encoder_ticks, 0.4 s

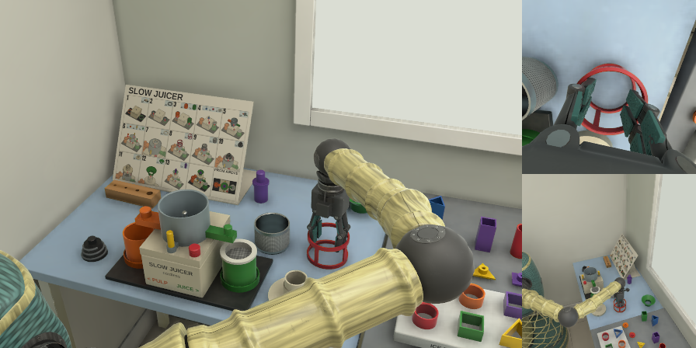R joints 111 54 62 93 -78 -80 -135, 791 -389 58, -1 0 -100, -18 -98 1, 54. Torso joints 505. Base. Camera -293 -594 926, 80 28 -53, 32 -95 -1
3313,2666,2751,3106,1160,1143,508,54,505,0,0,2048

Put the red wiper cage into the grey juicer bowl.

3317,2667,2752,3107,1162,1140,508,60,505,0,0,2048
